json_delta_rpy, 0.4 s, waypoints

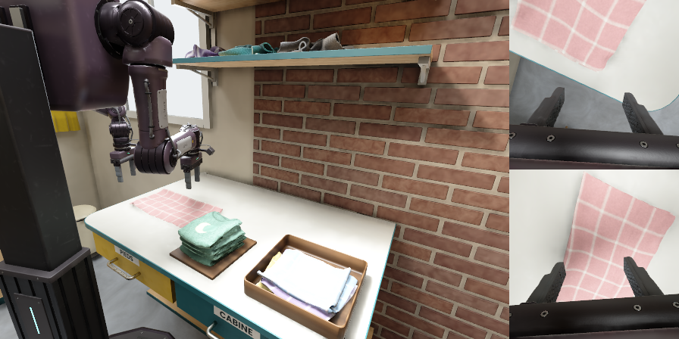R 416 -152 127, 0 1 -100, -100 0 0, 76. L 413 159 129, 0 0 -100, -100 0 0, 76. Base. Camera -529 -602 530, 93 18 -32, 20 -98 1

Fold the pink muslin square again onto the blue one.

{"right": {"position": {"x": -0.1, "y": -0.8, "z": -0.1}}, "left": {"position": {"x": 0.0, "y": -0.8, "z": 0.1}}, "base": {"forward": -1.3, "left": -54.8, "turn_left": 12.1}}
